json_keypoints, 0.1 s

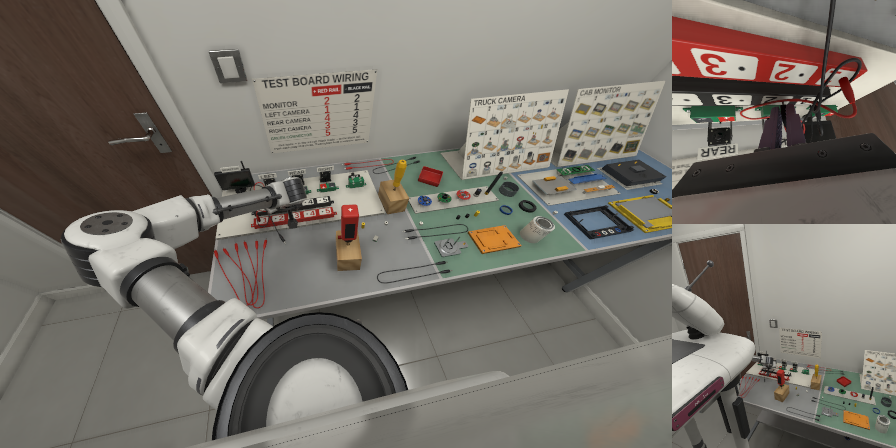R 829 85 58, 58 33 -74, -49 87 1, 8. Base. Head -11 52. Camera 243 -15 654, 60 -12 -79, -20 -98 0
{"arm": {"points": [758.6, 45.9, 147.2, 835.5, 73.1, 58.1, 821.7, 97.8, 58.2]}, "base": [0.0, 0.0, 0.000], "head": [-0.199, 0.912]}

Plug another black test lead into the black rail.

{"arm": {"points": [759.0, 46.2, 141.6, 833.5, 76.7, 52.1, 823.7, 94.3, 52.2]}, "head": [-0.198, 0.911]}
